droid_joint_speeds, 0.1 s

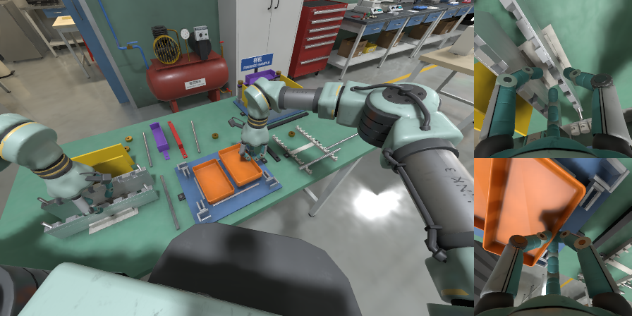R joints 96 3 -106 73 -103 90 -89, 529 48 867, -4 4 -100, 64 -77 -6, 0, tips 0 -10 146, 5 3 146, -5 3 145. L joints 94 100 -95 134 -127 109 -141, 256 452 889, 0 0 -100, -77 -64 0, 38, tips 0 28 147, 23 -13 146, -23 -13 146. Torso joints 311. Base. Camera 102 18 1343, 65 13 -75, 19 -98 0

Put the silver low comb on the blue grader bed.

[-0.04, -0.01, -0.01, -0.02, -0.02, -0.03, 0.01, 0.84, 0.000, 0.000, 0.000, 0.000, 0.000, 0.000, 0.000, 0.000, 0.000, -0.04, -0.01, -0.06, 0.00, -0.01, -0.10, 0.06, 0.73, 0.000, 0.000, 0.000, 0.000, 0.000, 0.000, 0.000, 0.000, 0.000, 0.000, 0.000, 0.000, 0.00]
